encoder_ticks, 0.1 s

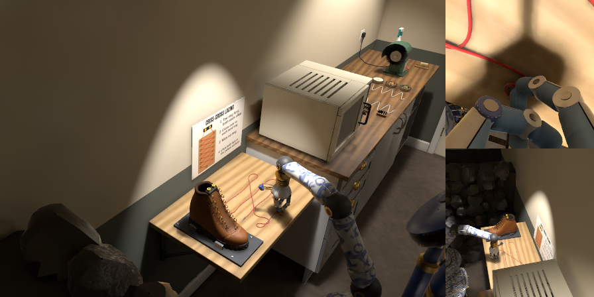R joints 13 28 -22 74 9 80 64, 509 -232 825, -1 -1 -100, -14 -99 1, 10, tips 0 27 99, 6 0 146, -6 1 146. Torso joints 257. Base. Camera 121 1125 2038, 38 -75 -54, -87 -48 5
2192,2365,1799,2893,2156,2960,2776,10,0,27,99,6,0,146,-6,1,146,257,0,0,2048

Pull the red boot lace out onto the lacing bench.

2184,2362,1800,2908,2155,2948,2782,0,0,28,100,-1,-1,142,1,0,142,257,0,0,2048
